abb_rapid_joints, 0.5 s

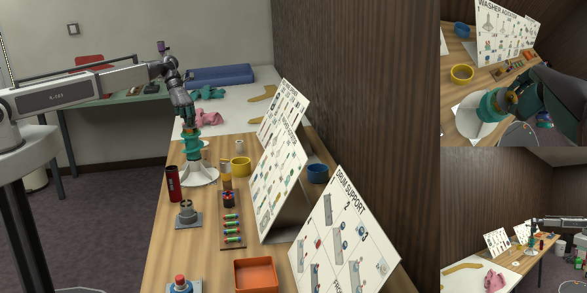R joints -54 90 171 -37 -96 98, 519 461 1000, 0 0 -100, 70 -71 0, 20, tips 11 29 121, 25 64 122, 5 64 123, -8 28 64, -17 31 56. Torso joints 696. Base. Camera 1253 -1065 1555, -35 86 -37, 94 33 -10
MoveAbsJ [-54.2,90.4,170.9,-36.7,-96.0,97.7], vmax, fine, tool0;
g_MoveTo 19.9;
Set_thumb [10.6,29.3,121.1];
Set_index [24.8,64.4,122.4];
Set_middle [4.9,64.1,122.9];
Set_ring [-7.6,28.4,64.2];
Set_little [-16.8,30.8,56.4];
Set_torso [695.8];
Set_base [0.0,0.0,0.0];

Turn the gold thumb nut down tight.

MoveAbsJ [-53.9,90.4,189.0,-35.4,-101.3,105.1], vmax, fine, tool0;
g_MoveTo 4.9;
Set_thumb [25.2,60.2,106.0];
Set_index [21.4,49.1,117.6];
Set_middle [5.4,45.9,114.1];
Set_ring [-7.9,28.6,63.4];
Set_little [-16.7,31.1,57.5];
Set_base [0.0,0.1,0.0];
